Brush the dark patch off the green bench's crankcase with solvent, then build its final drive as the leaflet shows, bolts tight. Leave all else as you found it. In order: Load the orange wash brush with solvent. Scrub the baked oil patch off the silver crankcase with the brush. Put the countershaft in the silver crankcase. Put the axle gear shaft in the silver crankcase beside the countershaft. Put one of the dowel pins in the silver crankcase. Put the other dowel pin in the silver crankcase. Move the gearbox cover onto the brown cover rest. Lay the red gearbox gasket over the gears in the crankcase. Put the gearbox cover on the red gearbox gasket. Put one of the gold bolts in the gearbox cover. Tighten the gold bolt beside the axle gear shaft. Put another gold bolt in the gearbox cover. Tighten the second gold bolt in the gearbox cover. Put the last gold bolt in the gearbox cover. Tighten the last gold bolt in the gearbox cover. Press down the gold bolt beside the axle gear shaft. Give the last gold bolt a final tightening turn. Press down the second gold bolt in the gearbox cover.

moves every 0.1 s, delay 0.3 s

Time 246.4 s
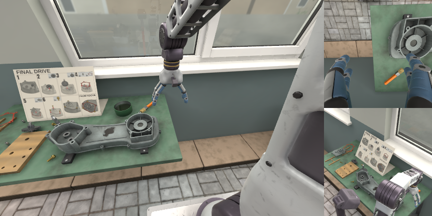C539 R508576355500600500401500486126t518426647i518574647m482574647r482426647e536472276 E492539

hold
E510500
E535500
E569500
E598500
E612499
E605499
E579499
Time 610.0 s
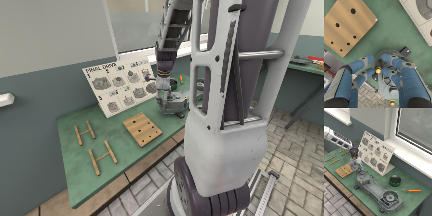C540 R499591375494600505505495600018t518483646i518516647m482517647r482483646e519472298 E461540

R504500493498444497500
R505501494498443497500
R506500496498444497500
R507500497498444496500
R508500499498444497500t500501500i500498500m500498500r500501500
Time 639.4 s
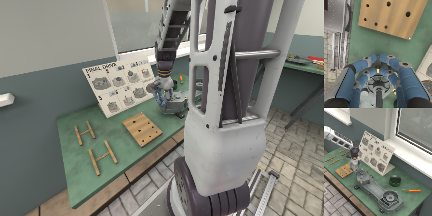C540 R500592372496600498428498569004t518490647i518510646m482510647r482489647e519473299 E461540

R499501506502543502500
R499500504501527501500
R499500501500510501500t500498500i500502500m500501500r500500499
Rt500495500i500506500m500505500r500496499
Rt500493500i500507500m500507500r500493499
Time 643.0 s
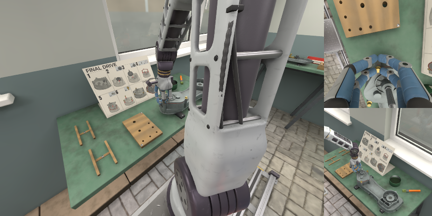C540 R500592373494600501458497591000t518493645i518507644m482511646r482489646e519473299 E461540

Ri500499500
R500500500500501500500t500498500i500501501m500496498r500504498
Rt500494501i500506501m500501499r500499499
Rt500491502i500509502m500505500r500496500
Ri500509502m500505500r500495500
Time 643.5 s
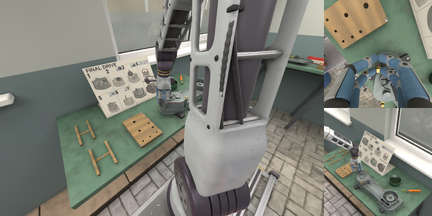C540 R499591374494600503481496598000t518492645i518507645m482512647r482488646e519472299 E461540

Rr500496501
hold
hold
hold
hold
hold
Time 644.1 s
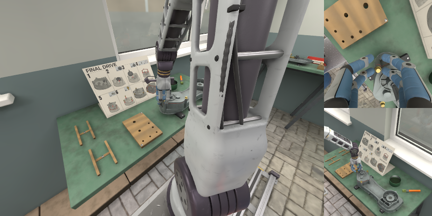C540 R499591374494600503481496598018t518483647i518517647m482517647r482483647e519472299 E461540

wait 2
R501500497499479499500
R502500495499458498500
R504500494499449497500
R505500495498449497500
R505501496498449497500
R505501497498453497500t500503500i500498500m500498500r500502500
R504500498499470498500t500506500i500495500m500495500r500506500
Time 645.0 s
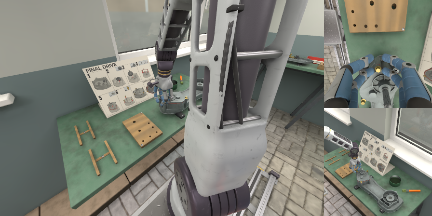C540 R501591372496600498429498570018t518483647i518517647m482517647r482483647e519473299 E461540

hold
Rt500504500i500495500m500495500r500506500
Rt500503499i500497499m500497499r500503499
Rt500506498i500493497m500493497r500508497
R499500500500503500500t500500499i500499500m500497500r500502500
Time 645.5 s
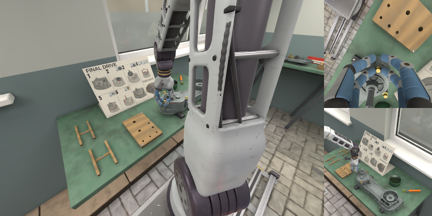C540 R503592370501600496403502523008t518489647i518513647m482513647r482487647e519473300 E461540

R497500501501519501500t500499501r500502500
R495500502501537502500t500497501m500497500
R495500504501545503500r500502499
R495500505502546503500m500497499r500503499
R496500505502546503500
R497500505502546503500m500496499r500504498
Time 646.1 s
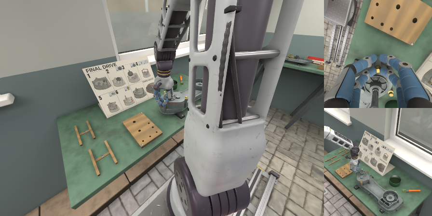C540 R501592371498600497417500556004t518490647i518510647m482512647r482488647e519473300 E461540

R498500506501547503500r500505498
R499500506501543503500m500495499r500506498
R500500504501527502500m500494498r500506498
R500500501501510500500t500498500i500502500m500497498r500503498
Rt500495500i500505500m500503499r500498499
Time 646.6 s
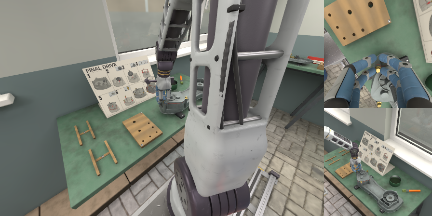C540 R499591374493600503481496598004t518490647i518510647m482512648r482487647e519472299 E461540

Rt500494500i500507500m500507499r500495499
Rt500495500m500508500r500494500
Ri500503500m500505500
Rm500502501r500497501
hold
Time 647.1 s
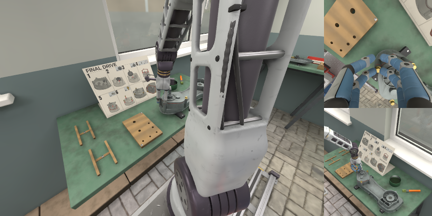C540 R499591375494600506505495600012t518486647i518514647m482512646r482488646e519472298 E461540

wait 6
R500499497499477499500
R501499494498455498500
R503500493498446497500
R504501493498445497500
R505501494498445497500
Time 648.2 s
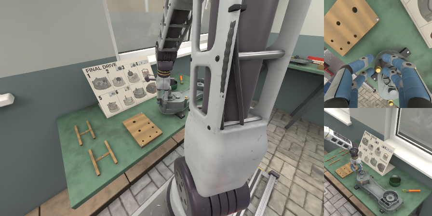C540 R499591374493600504492495600018t518483647i518517647m482517647r482483647e519472298 E461540

R505501496498449497500t500502500i500498500m500498500r500502500
R503501498499468498500t500505500i500495500m500495500r500505500
Rt500505500m500495500r500505500
Rt500505500i500495500m500495500r500505500
R500500500500500500500t500502499i500496498m500496498r500504498
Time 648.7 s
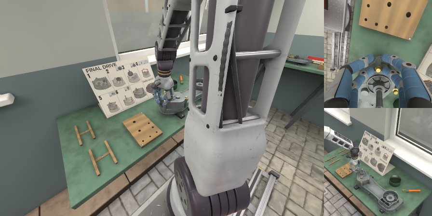C540 R502591371498600496412500547017t518483647i518516647m482517647r482483647e519473300 E461540

Rt500503498i500494497m500494497r500507497
R500500500500503500500m500494497
R498500501501517501500i500497499
R496500503501532502500i500499500
R496500504501540502500
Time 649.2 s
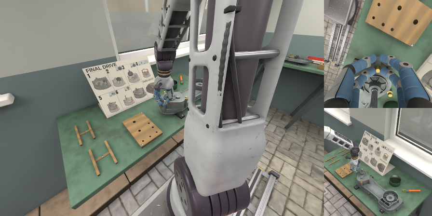C540 R502592371499600496408501538004t518490646i518509645m482512646r482487646e519473300 E461540

R496500504501541502500
R497499504502541502500
R498500505502541503500
R498500505501541503500
R499500505501538502500
